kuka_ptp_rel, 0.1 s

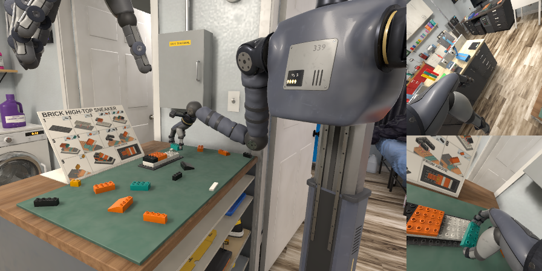R joints -20 10 70 114 10 -77 26, 147 -659 80, 6 -3 -100, 9 -100 3, 60, tips 15 10 125, 24 84 125, 7 85 126, -10 42 58, -22 41 52. L joints 88 21 -65 91 54 -98 60, 606 54 398, 0 0 -100, -100 0 0, 96, tips 15 12 123, 21 -106 124, 4 -106 125, -13 -107 122, -28 -104 102. Torso joints 828. Base. Camera 651 352 371, -54 -82 -21, -84 54 2

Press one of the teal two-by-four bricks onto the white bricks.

R: PTP_REL {A1 -0.55, A2 1.32, A3 -1.19, A4 -0.73, A5 3.43, A6 1.10, A7 -3.14}
R: GRIP(44.7)
R: SET_thumb({thumb_x -0.3, thumb_y 1.6, thumb_z -0.4})
R: SET_index({index_x -0.6, index_y -1.1, index_z 0.0})
R: SET_middle({middle_x 0.1, middle_y -0.9, middle_z -0.6})
R: SET_little({little_x -0.4, little_y 1.3, little_z -1.2})
L: PTP_REL {A1 -0.01, A2 0.05, A3 0.02, A4 0.06, A5 0.02, A6 0.00, A7 0.00}
